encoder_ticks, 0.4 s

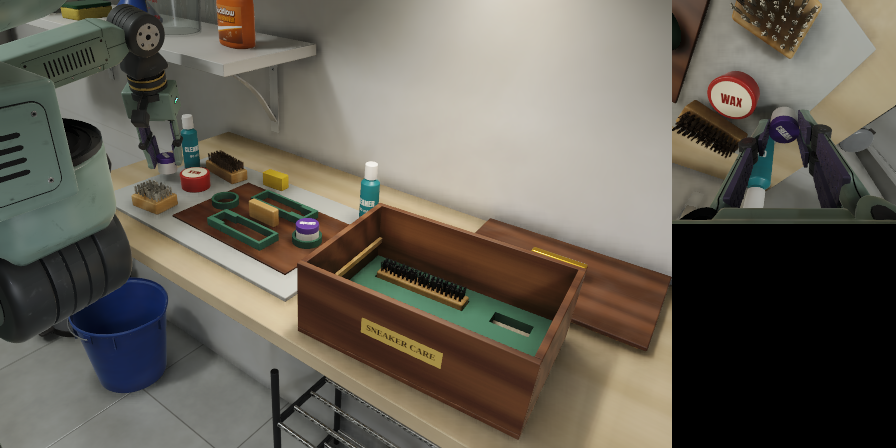R joints -95 94 79 98 93 90 139, 632 407 60, 19 15 -97, -61 79 0, 34. Torso joints 600. Base. Camera 72 -437 462, 69 53 -49, 62 -79 3
969,3119,2947,3160,3111,3071,3633,34,600,0,0,2048

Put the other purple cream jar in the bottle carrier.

963,3124,2939,3171,3104,3077,3627,0,600,0,0,2048
